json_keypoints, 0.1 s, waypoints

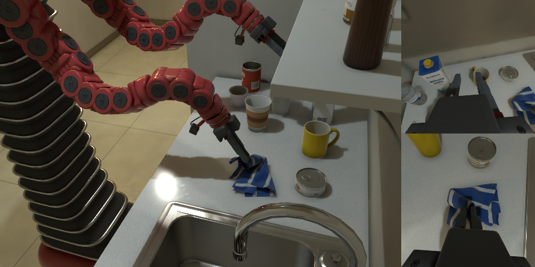R 746 -136 979, 52 7 -85, 12 -99 0, 7. L 825 99 1197, 80 -10 -59, -12 -99 0, 30. Camera 931 -994 1703, -28 76 -59, 95 32 -4
{"right": {"points": [684.4, -144.3, 1081.1, 744.8, -123.2, 978.7, 748.1, -149.7, 978.7]}, "left": {"points": [729.2, 111.1, 1268.1, 822.1, 74.3, 1197.0, 828.2, 124.2, 1197.0]}}

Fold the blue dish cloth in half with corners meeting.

{"right": {"points": [679.6, -123.9, 1091.7, 741.4, -109.1, 989.0, 741.9, -136.4, 989.0]}, "left": {"points": [725.5, 126.9, 1270.4, 818.4, 90.2, 1199.2, 824.4, 140.2, 1199.0]}}
